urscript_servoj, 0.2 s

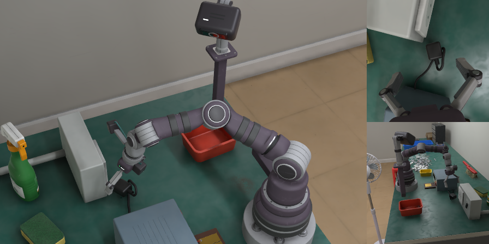R joints 50 63 57 62 68 22 164, 308 -221 97, 15 -28 -95, -88 -48 0, 92. Camera 570 687 1209, -30 -65 -70, -91 41 1
servoj([0.8651, 1.0956, 0.9891, 1.0767, 1.1849, 0.3812, 2.8669])
rq_move(0)

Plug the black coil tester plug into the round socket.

servoj([0.8832, 1.1291, 0.9761, 1.0790, 1.1489, 0.3452, 2.8641])
rq_move(111)
